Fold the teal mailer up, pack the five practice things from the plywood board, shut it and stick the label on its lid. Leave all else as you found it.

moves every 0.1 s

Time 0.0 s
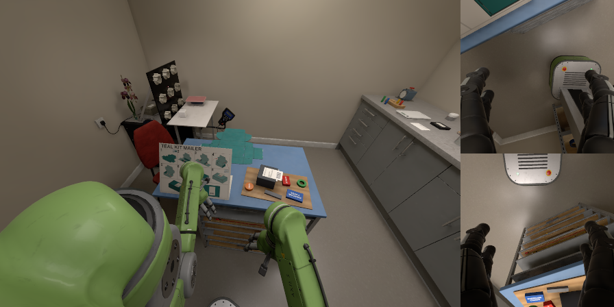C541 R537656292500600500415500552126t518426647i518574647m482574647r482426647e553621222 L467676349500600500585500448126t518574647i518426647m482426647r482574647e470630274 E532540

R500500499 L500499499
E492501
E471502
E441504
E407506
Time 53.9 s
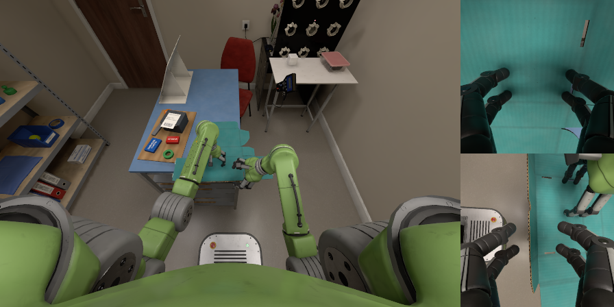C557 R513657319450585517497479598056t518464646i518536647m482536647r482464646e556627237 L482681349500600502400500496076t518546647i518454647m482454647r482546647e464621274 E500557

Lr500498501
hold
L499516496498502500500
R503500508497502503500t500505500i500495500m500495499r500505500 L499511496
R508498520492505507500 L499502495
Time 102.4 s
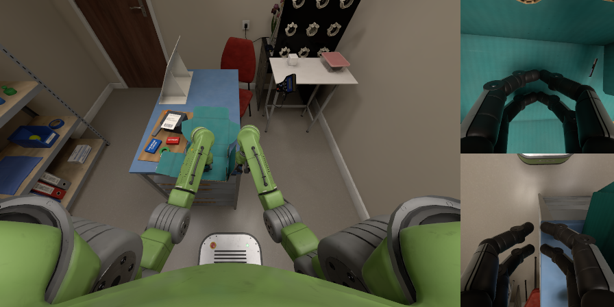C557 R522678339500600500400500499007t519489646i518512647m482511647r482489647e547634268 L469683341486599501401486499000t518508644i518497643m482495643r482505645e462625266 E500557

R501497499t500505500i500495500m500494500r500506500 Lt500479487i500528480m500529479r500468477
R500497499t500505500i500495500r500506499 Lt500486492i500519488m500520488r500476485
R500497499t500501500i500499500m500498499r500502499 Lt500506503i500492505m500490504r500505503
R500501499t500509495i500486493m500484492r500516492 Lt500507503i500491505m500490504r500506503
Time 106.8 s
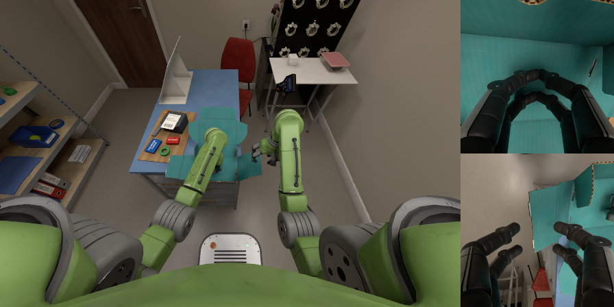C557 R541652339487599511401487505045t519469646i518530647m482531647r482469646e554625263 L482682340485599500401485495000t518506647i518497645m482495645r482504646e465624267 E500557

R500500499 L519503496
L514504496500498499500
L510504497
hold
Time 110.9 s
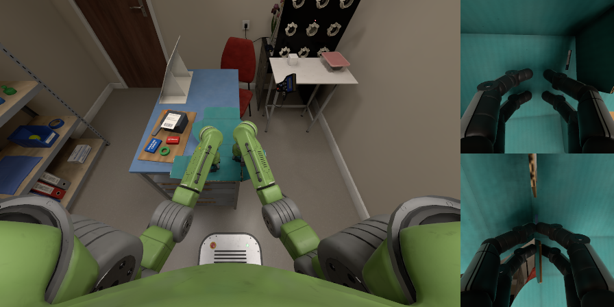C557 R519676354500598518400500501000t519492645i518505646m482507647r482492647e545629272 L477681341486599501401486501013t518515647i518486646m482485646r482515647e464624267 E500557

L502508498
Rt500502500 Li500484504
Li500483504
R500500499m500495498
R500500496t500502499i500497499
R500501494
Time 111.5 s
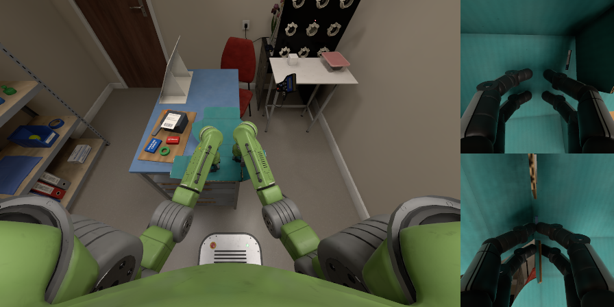C557 R519676353500598518400500501000t519492646i518506646m482507647r482492647e545630271 L477681341486599501401486501014t518515647i518486646m482485646r482515647e464624267 E500557

R501502494t500502499 Li500483505m500488504
R501502494t500503500
R500503494
R500503494t500503499 Li500482505
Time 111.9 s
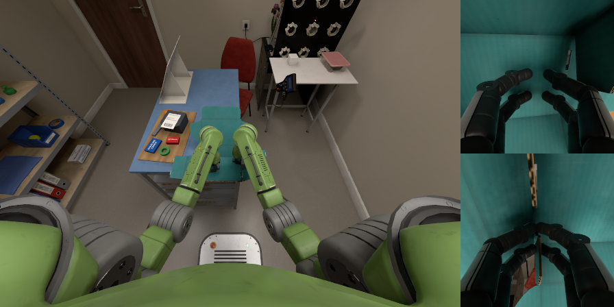C557 R519677350500598518400500501000t519493646i518506646m482508647r482492647e546630269 L477681341486599501401486501014t518515647i518486646m482485646r482515647e464624267 E500557

R500504494
R501504495
R501505495t500502499
R501505495
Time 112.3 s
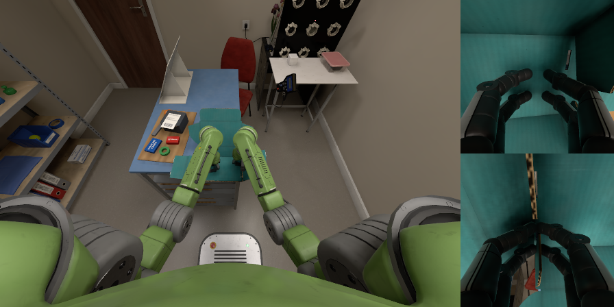C557 R519678349500598518400500501000t519493646i518506646m482507647r482492647e546631267 L477681341486599501401486501014t518515647i518486646m482485646r482515647e464624267 E500557

R500506494
R500507496
R500507498 Li500481505
R501505499
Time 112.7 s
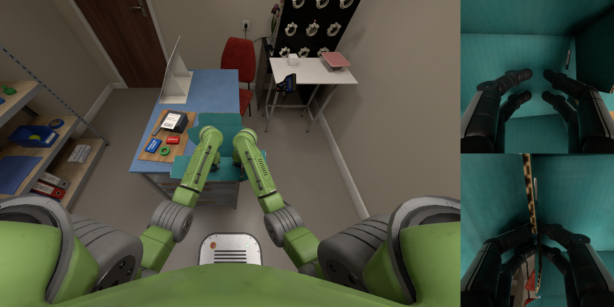C557 R519680348500598518400500501000t519493646i518506646m482507646r482492647e547632266 L477681341486599501401486501014t518515647i518485646m482484647r482515647e464624267 E500557

R501504499
Lm500489504
hold
Rt500508496i500487494m500486493r500515493
Rt500514493i500479489m500478488r500523488 L501496498t500505500i500475504m500483504r500506500
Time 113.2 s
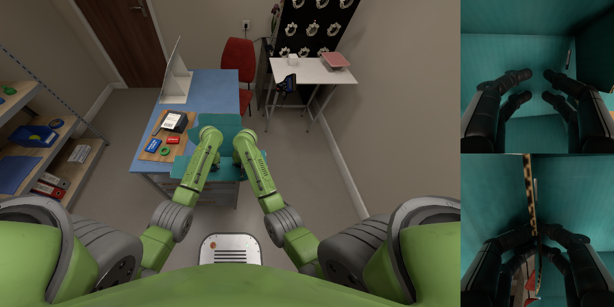C557 R519680348500598518400500501000t519493646i518506646m482507646r482493647e547632266 L477681341486599501401486501014t518515647i518485647m482485647r482515647e464624267 E500557

Rt500513494i500481490m500479490r500521489 L500474498t500511500i500467502m500475503r500511500
Rt500511495i500483491m500482491r500519490 L497455500i500472500m500478500
Rt500510495i500484492m500483492r500518491 L493446500i500499498m500499497
Rt500509495i500485492m500484492r500517492 L483455499i500514498m500509497
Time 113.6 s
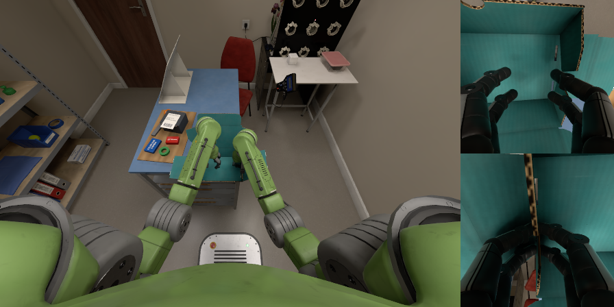C557 R519680347500598518400500501000t519494646i518505646m482506646r482493646e547632265 L476666341486599501401486501054t518526647i518456649m482462649r482525647e464617267 E500557

Ri500486493 L469470500i500518498m500511498
Rt500509496m500485493r500516492 L466491500
L474512500m500503499
Rt500508496i500487493r500516493 L488529499
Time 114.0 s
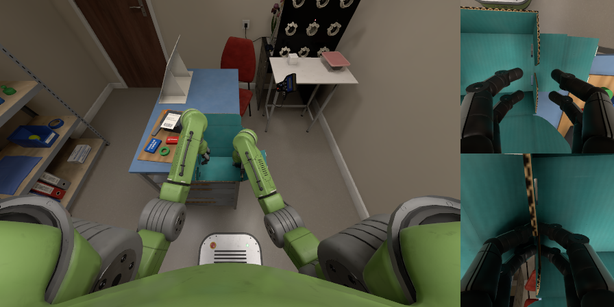C557 R519680347500598518400500501000t519494646i518505646m482506646r482493646e547632265 L465661341487599500401487501037t518526647i518473647m482473647r482526647e461615266 E500557

L499538500
Rr500516493 L504534499
L503518499
Ri500487494
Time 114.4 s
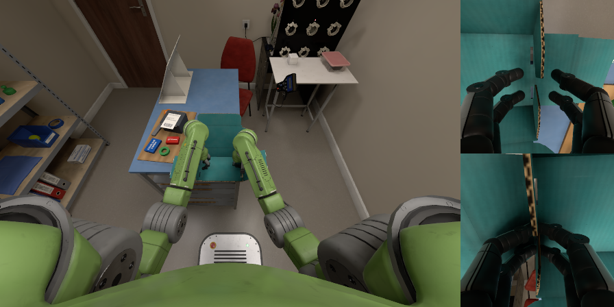C557 R519680347500598518400500501000t519494646i518505646m482506646r482493646e547632265 L464674341486599500401486501037t518526647i518473647m482474646r482526647e460621265 E500557

Rm500486493
Lt500494500i500506500m500505500r500495500
hold
Lt500494500i500506500r500495500
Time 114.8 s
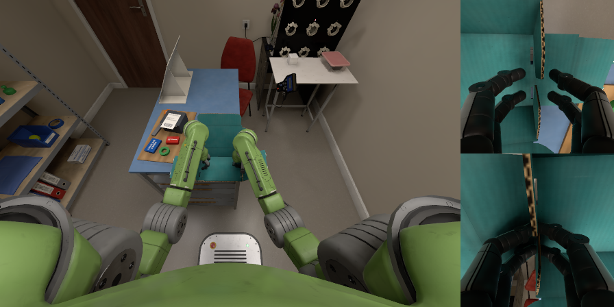C557 R519680347500598518400500501000t519494646i518505646m482506646r482493646e547632265 L464673341486599500401486501029t518522647i518477647m482477646r482523647e460621265 E500557

Lt500494500i500506500m500505500r500495500
Lt500494500i500506500m500504500r500495500
Lt500494500i500506500m500504500r500495500
Lt500494500i500506500m500505500r500495500
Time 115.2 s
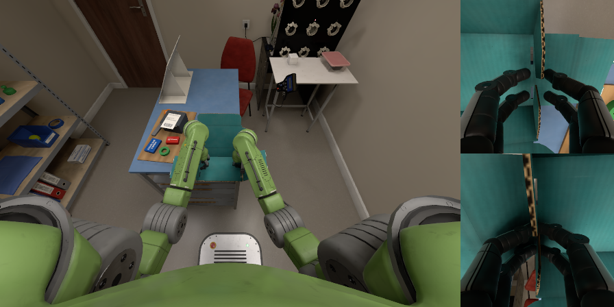C557 R519680347500598518400500501000t519494646i518505646m482506646r482493646e547632265 L464673341486599500401486501015t518515647i518484647m482482646r482517647e460621265 E500557

Lt500494500i500506500r500495500
Lt500494500i500506500m500505500r500495500
Rr500515493 Lt500494500i500506500m500505500r500495500
Lt500495500i500506500m500505500r500495500
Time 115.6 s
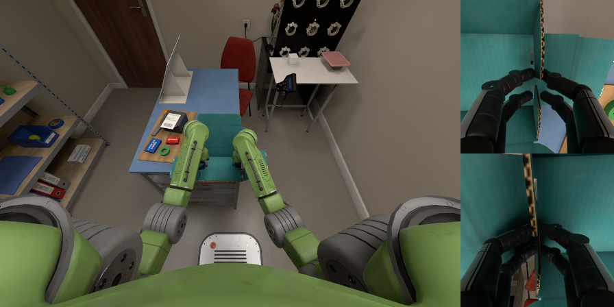C557 R519680347500598518400500501000t519494646i518505646m482506646r482493646e547632265 L464673341486599500401486501002t518508647i518490647m482487646r482512647e460621265 E500557

Lt500499500i500502499m500505500r500495500
Lm500505500r500495500
Lm500505500r500495500
Lt500497499i500504499m500501500r500498499
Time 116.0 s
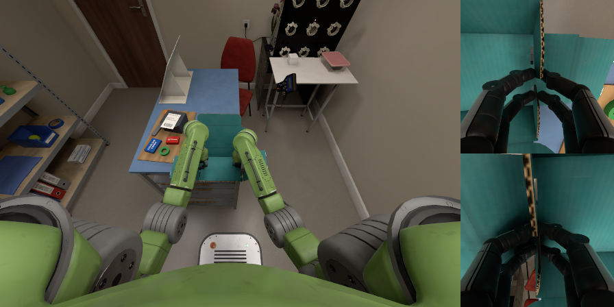C557 R519680347500598518400500501000t519494646i518505646m482506646r482493646e547632265 L464673341486599500401486501001t518508647i518490647m482491647r482508648e460621265 E500557

Lt500493497i500510497m500506497r500493496
Lt500489495i500515494m500512494r500487493
Lt500488494i500517492m500515492r500484492
Lr500485493
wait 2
Lm500513494
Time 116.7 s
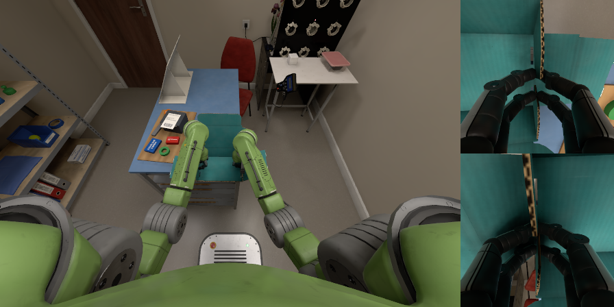C557 R519680347500598518400500501000t519494646i518505646m482506646r482493646e547632265 L464673341486599500401486501000t518506647i518492647m482492646r482506646e460621265 E500557

hold
L500499498
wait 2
L500499499
hold
Ri500487494m500486494
Rt500504498i500492496m500491496r500510495
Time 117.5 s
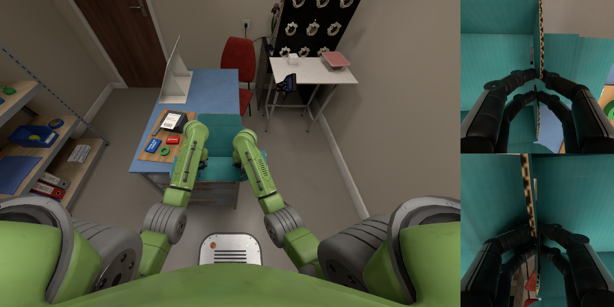C557 R519680347500598518400500501000t519494646i518505646m482507646r482493646e547632265 L464673340486599500401486500000t518506647i518492647m482492646r482506646e460621265 E500557

Rt500497500i500502499m500500499r500501499
Rt500493501i500508501m500507501r500494500
Rt500493501i500508501m500508501r500493501
Rt500493502m500507501r500493501
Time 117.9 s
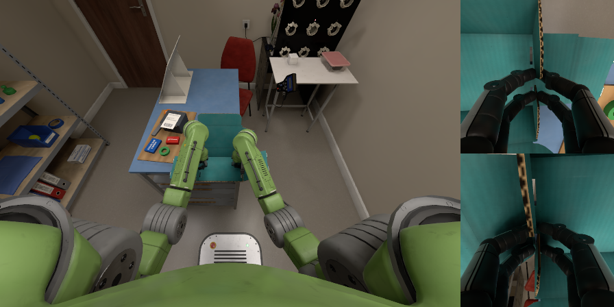C557 R519680347500598518400500501003t518491645i518511646m482513647r482488646e547632265 L464673340486599500401486500000t518506647i518492647m482492646r482506646e461621265 E500557

Rt500492502i500504500m500503500r500497500
Rt500492503i500504501r500499500
Rt500491503i500504501
Ri500502501 L501504499
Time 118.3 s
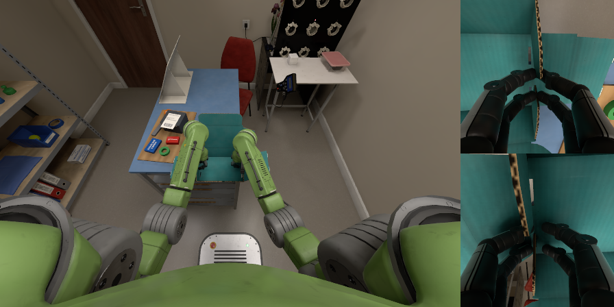C557 R519680347500598518400500501009t518489645i518514646m482514646r482485647e547632265 L465673340486599501401486500000t518506647i518492647m482492646r482506646e460621265 E500557

Rt500491503 L502508499
L503510499
Rt500491503 L503513499
Ri500499500 L503517499
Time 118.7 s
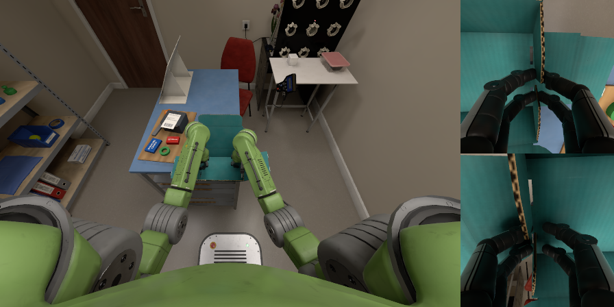C557 R518680348500598518400500501011t518488646i518515647m482514646r482485647e547632266 L465675342486599502401486500000t517506647i518493646m482493645r482507646e461622266 E500557

Rt500491503 L503519498
hold
Rt500491503 L500510498
Rt500490503
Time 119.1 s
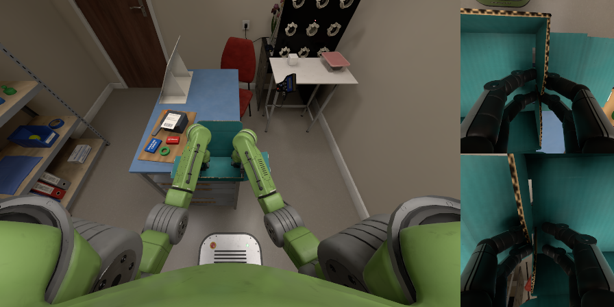C557 R518680347500598518400500501011t518487646i518514647m482514646r482485647e547632266 L466678341486599501401486500000t517507647i518493646m482494645r482507646e461623265 E500557

hold
Lt501490495i500513494m500509496r500486493
Rt500490503 L500510498t501491497i500510496m500507498r500488495
L500513498t502492497i500508497m500505499r500490496
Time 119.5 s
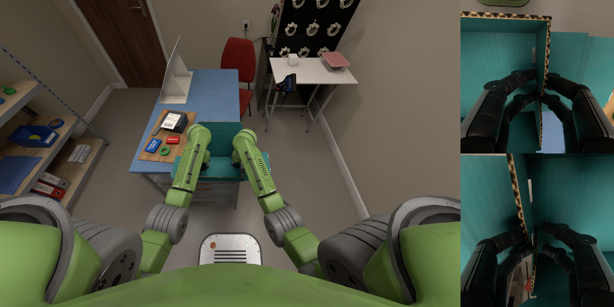C557 R518680347500598518400500501011t518487646i518514647m482514646r482485647e547632266 L466679342486599501401486500000t517507647i518493646m482493645r482507646e461623265 E500557

L500514497t502493497i500507497m500504499r500491496
Rt500490503 L500513497t501493497i500506498r500493497
Rr500501500 Lm500504499
Rt500490504 Lt500494498i500505499r500494498
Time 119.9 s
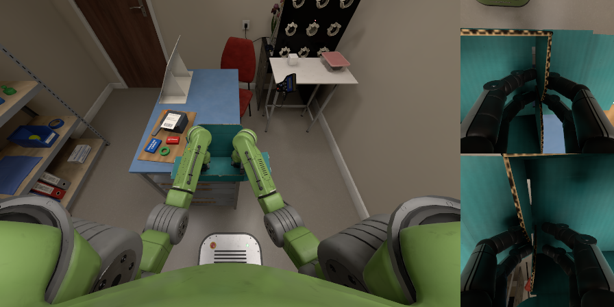C557 R518680347500598518400500501012t518486646i518514647m482514646r482485647e547632266 L466681342486599501401486500000t518507647i518493646m482492646r482507646e461624265 E500557

hold
Lm500504499r500495498
Rr500502499
Rt500486502i500504500m500504500r500498499 L500507497500500500500t500492496i500508497m500507497r500491496
Rt500480502i500508500m500508500r500493499 L500506496504500500500t500488494i500513494m500512495r500486494
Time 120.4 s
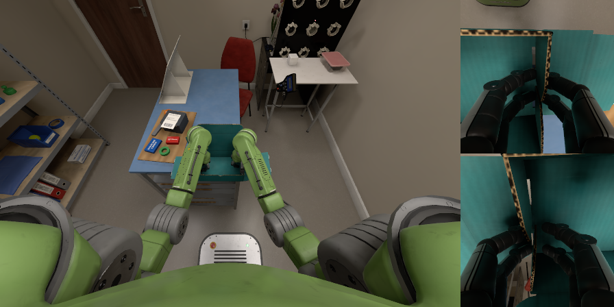C557 R518680347500598517400500501012t518486647i518514647m482515646r482485647e547632266 L466681342486599502401486501000t518507647i518493646m482492646r482507646e461624265 E500557

R502495499t500484502i500504500m500503500r500496499 L500505495508500500500t500487494i500514494m500513495
R503474497t500479502i500507500m500506500r500493500 L500505495509500500500r500485493
R504456495i500504500m500503500r500496500 L499504495508500500500m500513494
R506450495498500501500t500495499i500509500m500509500r500492501
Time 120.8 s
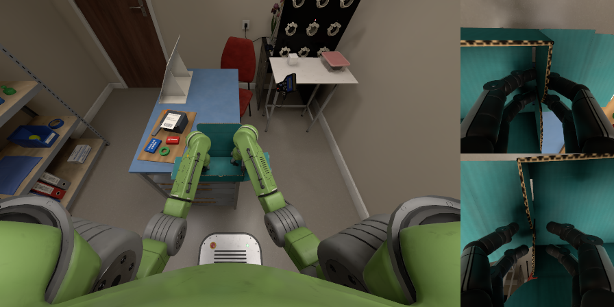C557 R519671346500598518400500501040t518465648i518522647m482521646r482478646e546629266 L466681341486598513401486499000t518506647i518493646m482492646r482506646e459627258 E500557

R513456493495500504500t500499498i500512500m500512500r500488500
R525468492492500507500t500496499i500516500m500516500r500484500
R536478489489501509500t500490499i500518500m500518500r500482500
R543486488487501511500t500486500i500519500m500519500r500481500
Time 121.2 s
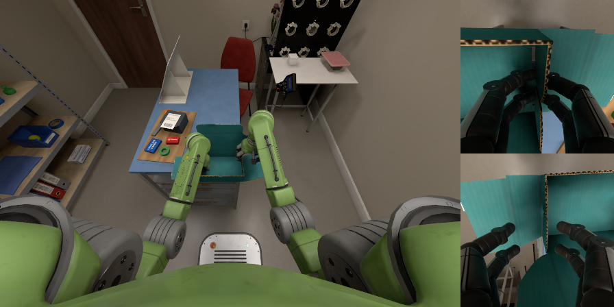C557 R528657343492599508400491502061t518461647i518537647m482537647r482463647e550621267 L466681341487598514401487499000t518506647i518493646m482493646r482507646e459627257 E500557

R547492488487501513500t500489500r500487500
R550498489488502515500
R551503490490502516500
R551507492494503517500
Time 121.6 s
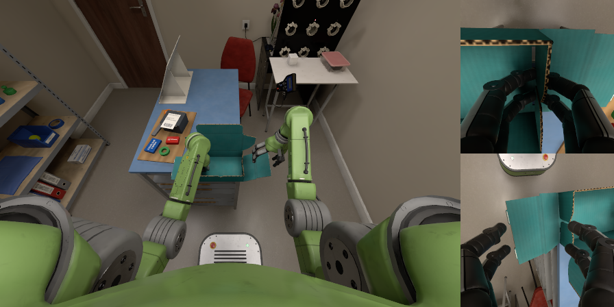C557 R547656338471595492404472507084t518450647i518550647m482550647r482450647e558614268 L466681341486598514401486499000t518506647i518493646m482493646r482507646e459627257 E500557

R549513493497503518500
R544519491500503518500
R535525487502503517500
R521532482505503516500e511516488 Li500513495
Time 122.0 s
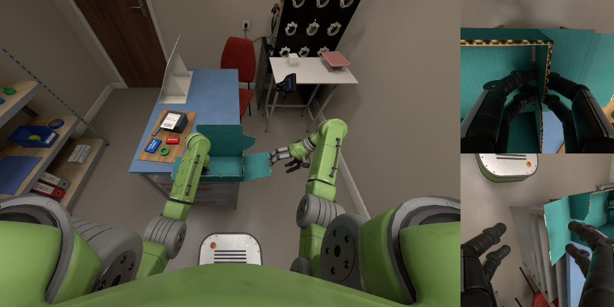C557 R564663335447584492415448511085t518450647i518551647m482550647r482450647e566615269 L466681341486598514401486499000t518506647i518493646m482493646r482507646e459627257 E500557

R510539478508502516500e504521481 Le500502498
R502544474510501515500
R499538477510501513500
R498522486506501507500
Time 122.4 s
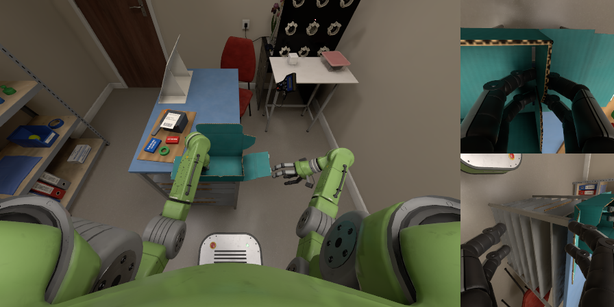C557 R566678326429571503429429505085t518450647i518551647m482550647r482450647e567623261 L466680341486598514401486499000t518506647i518493646m482493646r482507646e459626257 E500557

hold
hold
hold
hold
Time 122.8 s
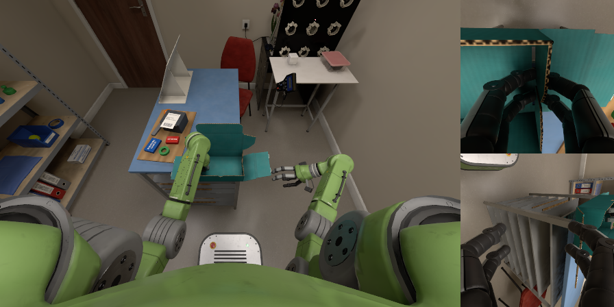C557 R566680325428570505431428504085t518450647i518551647m482550647r482450647e567625260 L466680341486598514401486499000t518506647i518493646m482493646r482507646e459626257 E500557

hold
R499500499 Li500512496
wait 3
R499503501500500501500r500499500 L499506501500501500500e500497500
R499506503t500499500i500501500m500501500 L499506505
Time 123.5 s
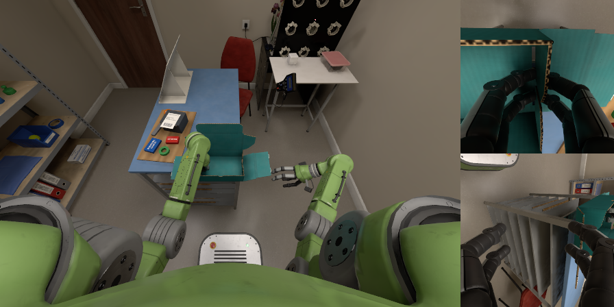C557 R566681325428569505431428504085t518450647i518551647m482550647r482450647e567625261 L466680341486598514401486499000t518506647i518493646m482493646r482507646e459626258 E500557

R499509504500501501500 L499506508
R500510505500501501500r500499500 L498505509501501500500
R500509506500501502500 L498505506
R500508506
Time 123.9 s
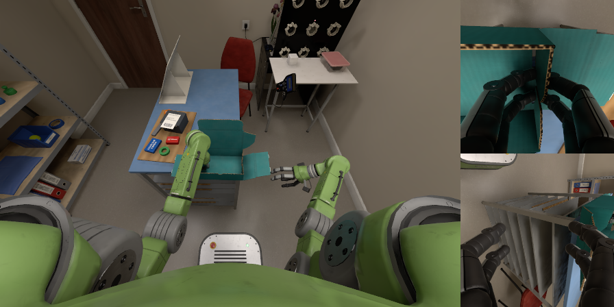C557 R566685327426568505433426505086t518449647i518551647m482551647r482449647e569627263 L465681344486598514401486501000t519506647i518493646m482493646r482506646e459626260 E500557

R499505503501501501500
hold
hold
hold
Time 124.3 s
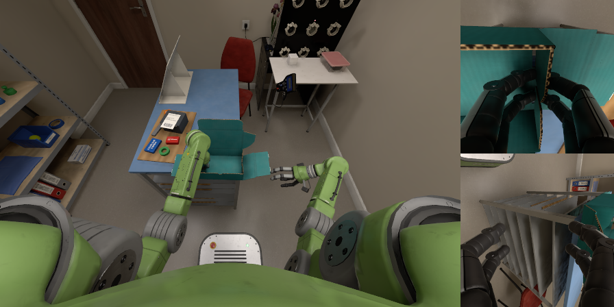C557 R566686328426567506434425505086t518449647i518551647m482551647r482449647e569628263 L465681344486598514401486501000t519506647i518493646m482493646r482506646e459626261 E500557

R485497496500500497500t500501500i500499500m500499500r500501500 Lt500487494i500511497m500513494
R472491492499500496500t500503500i500498500m500497500r500503500
R470477493499499495500t500502500
R477463499500498496500t500506500i500492500m500492500r500508500
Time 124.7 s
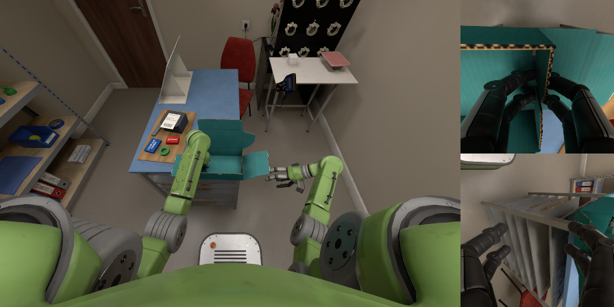C557 R558682326429570505430429505083t518451647i518550647m482549647r482451647e563627257 L465681344486598514401486501000t519506647i518493646m482493646r482506646e459626261 E500557

R480464507500495499500t500503500i500496500m500496500r500504500
R480473511500493503500t500505500i500496500m500495500r500505500
R479478514500492506500t500501500i500496500m500496500r500505500
R478479514500493506500t500504500m500495500r500505500
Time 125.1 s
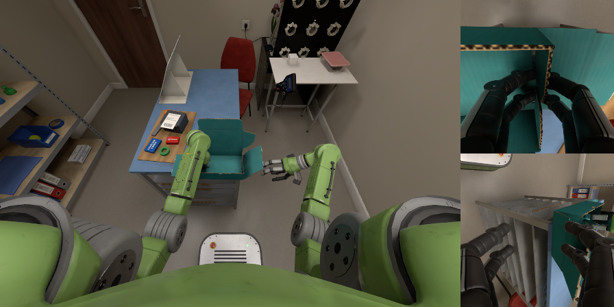C557 R550670329428569500431428499073t518456647i518545647m482543647r482457647e562621260 L466681345486598514401486501000t519506647i518493646m482493646r482507646e460626261 E500557

R476483514499494507500i500495500m500496500r500504500 L499506499
R474487513499495507500t500504500i500495500m500496500r500504500
R473490512500495508500t500505500i500495500
R473491512500495508500t500501500i500499500m500499500r500501500
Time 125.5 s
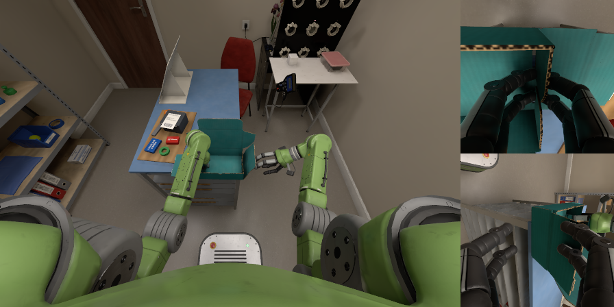C557 R540664334422562493438422495063t518460647i518539647m482537647r482461647e563619267 L466681345486598514401486501000t519507647i518493646m482493646r482507646e460626261 E500557

R472494511500496508500t500504499i500494499m500493499r500507499
R472497511499498507500t500508499i500488498m500488498r500513498
R481500506500499504500t500512498i500483497m500485497r500517497
R492500502t500499500i500503500m500507501r500496501
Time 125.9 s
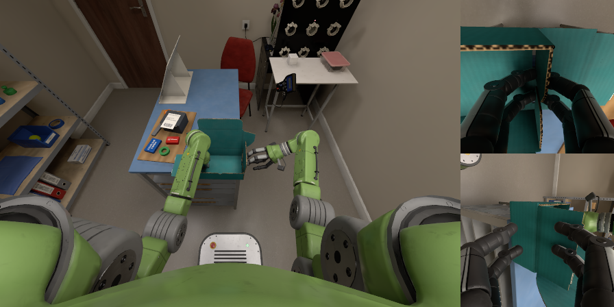C557 R529662338417555489446416493044t518468646i518528645m482526645r482473645e562619271 L466681344486598514401486501000t519507647i518493646m482493646r482507646e460626260 E500557

Rt500495501m500513502 Lt499486493m501513494r501485493
Rm500517503
Rm500513501
hold
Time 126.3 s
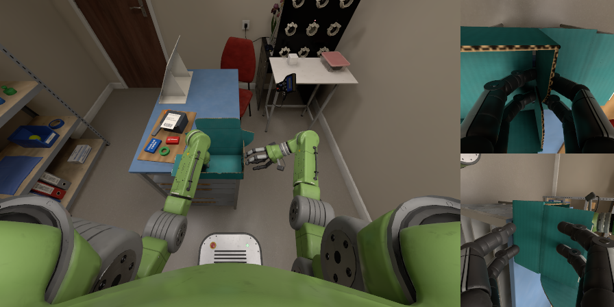C557 R529662338417555490446416493057t518463647i518536646m482538647r482464647e562619271 L465681345486598514401486501000t518507647i518493646m482493646r482507646e460626261 E500557

Rm500507500
hold
R497501500m500503501
R490506503500500499500m500502501
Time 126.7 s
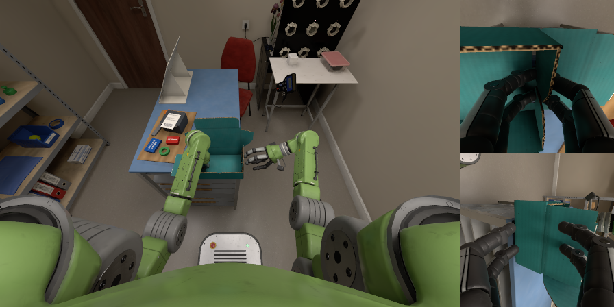C557 R529663338417555490446416493057t518463647i518537646m482542647r482464647e562619271 L466681345487598514401486501000t518507647i518493646m482493646r482507646e460626260 E500557

R483510506500500497500m500500501
R479511506501500494500m500499500
R481509504501500491500m500499500
R485505502501500490500m500499500
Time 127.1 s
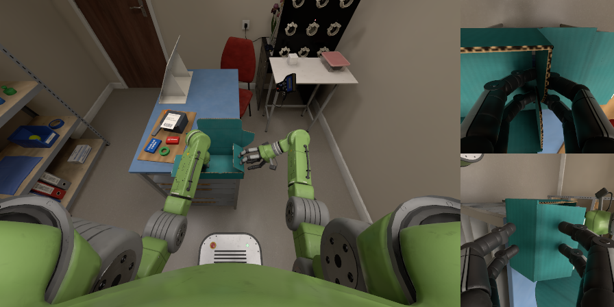C557 R522667340421560490440420492057t518463647i518537646m482540647r482463647e559621271 L465681345486598514401486501000t518507647i518493646m482493646r482507646e460626260 E500557

R489502501501500489500m500499500
R491501501502500489500
R492500501502500489500m500498500
Li501510497m501513494r501484492
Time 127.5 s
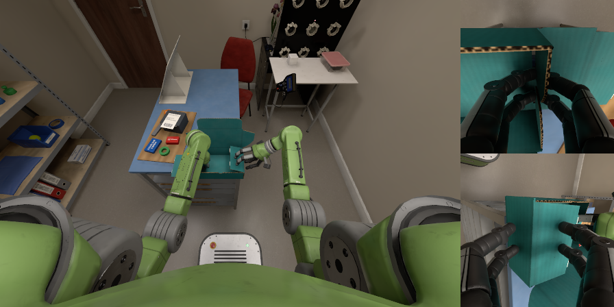C557 R519668341431572491429430490057t518463647i518537646m482539647r482463647e557621270 L466681345486598514401486501000t518506647i518493646m482493646r482507646e460626261 E500557

Rm500498500
hold
Rm500498500
R499500500500500498500 L499506499500500500500t499483491i501513495m501516492r501481490
R497501501500499493500m500497500 L499507499497500500500t499481490i501517493m501520490r501478488
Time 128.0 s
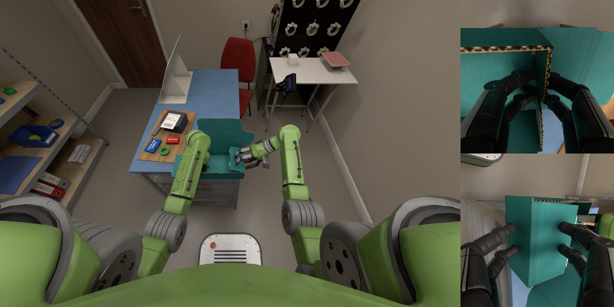C557 R519667341433573492427432490057t518463647i518537646m482539647r482463647e557621270 L466681345486598514401486501000t518506647i518493646m482493646r482506646e460626261 E500557

R495501502501499489500 L499507500493500500500t499480489i501518492m501521489r501477487
R494501504502499487500 L499508500492500500500i501518492m501521489r501477487
R494501503502500486500 L499508500492500500500i501518492m501521489r501477487
R494503501501502485500
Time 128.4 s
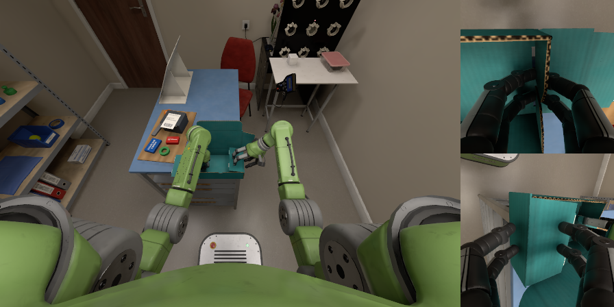C557 R517668343446584493417445488057t518463647i518537646m482537647r482463647e554620270 L465681345486599504401486502000t518506647i518493646m482493645r482506646e460623267 E500557

R494505499501503485500m500498500
R495505499501504485500
R495505498501505486500
R497507498501505487500
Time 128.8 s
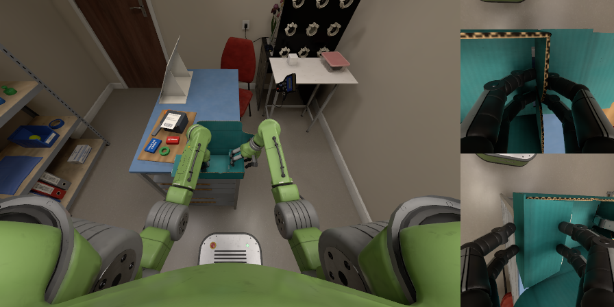C557 R516670342463593497407463492058t518463647i518537646m482536646r482463647e551620269 L466681345486599503401486502000t518506647i518493646m482493645r482506646e461623268 E500557

R499509498500505489500t500502500i500498501m500497500r500502500
R500509498500505489500t500501500i500499501m500499500r500501500
R499508498500505490500
R499506499
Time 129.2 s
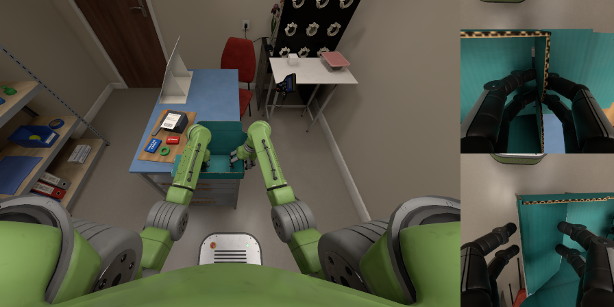C557 R516673342478597500403478498056t518464647i518536647m482535646r482464647e549621268 L466681345486599503401486502000t518506647i518493646m482493645r482506646e461623268 E500557

Rm500501500
hold
Rm500501501
R500502500500500499500t500503500r500503500 Lt500477486i501525488m501526485r501472483
R501505500500500495500t500507499i500490498m500491499r500510498 Lt500468477i501538475m501538472r501460469
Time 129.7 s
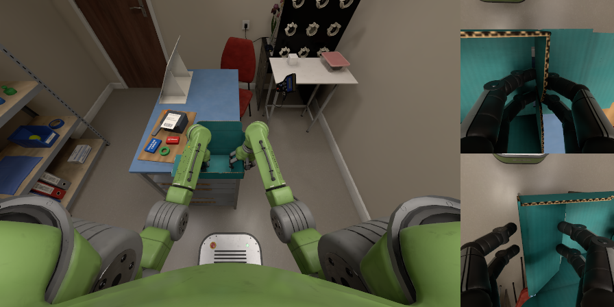C557 R517673342480598501402480499054t518466647i518536647m482536647r482466647e549621268 L466681345486599503401486502000t518505646i518493646m482493645r482506646e461623268 E500557

R501508500499500492500 Lt500466475i500541472m501540469r501458466
R502509500499500490500t500506499i500489499m500489499r500509499 Lt500466475i500541471m501540469
R502507500500500490500t500505499i500491499m500491499r500506499 Lt500467475m501540469r501458466
R503505500500500492500t500505500i500492499m500492499r500506500 Lm501540469
